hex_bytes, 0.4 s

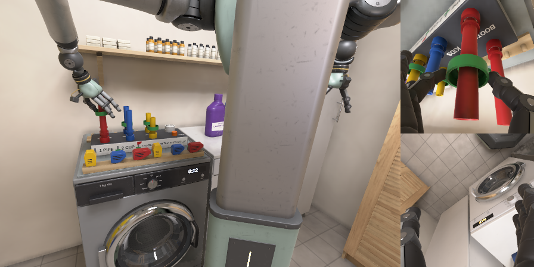R 572 106 821, 0 100 0, -99 0 14, 126, tips 0 -75 145, 23 74 147, 0 74 147, -23 74 147. L -438 186 850, 16 87 46, -95 1 32, 52, tips 0 36 145, 23 -78 145, 0 -34 146, -23 -78 145. Base. Camera 409, 2 30 95, 100 -6 0

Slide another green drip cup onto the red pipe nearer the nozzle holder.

800800800800800800000800800800800800800800800800800800800959800A357FB629809B458008118018007ED7F88007F28018007E57F1800800800
